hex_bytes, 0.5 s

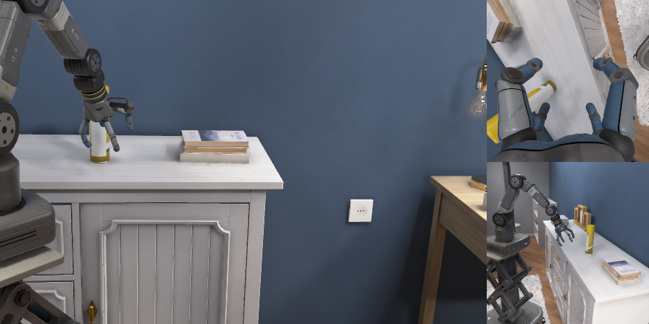R -320 448 1652, 17 87 46, -87 35 -34, 97, tips 0 -55 123, 55 0 123, 0 55 123, -55 0 123. Camera 1462, 1 29 96, 100 -5 0

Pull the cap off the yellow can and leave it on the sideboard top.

2D773D58D7637756A43808007F1800800800800800800800800800800
